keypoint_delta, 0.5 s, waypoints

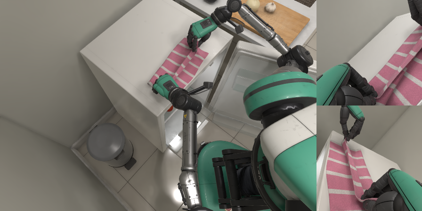R 125 736 592, -21 97 -7, -91 -23 -34, 0, tips 15 45 123, 23 53 127, 4 49 126, -12 47 122, -28 49 109. L -7 737 393, -16 95 26, 52 30 -80, 0, tips 14 -42 124, 22 -50 126, 5 -49 126, -13 -47 121, -28 -49 109. Camera 1637, -4 92 39, 100 5 0

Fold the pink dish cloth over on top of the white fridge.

R545528493463490489464484491t507540474i495470484m501486492l500500500 L521525487488494516489491515t508456472i496527485m500514492l500499500
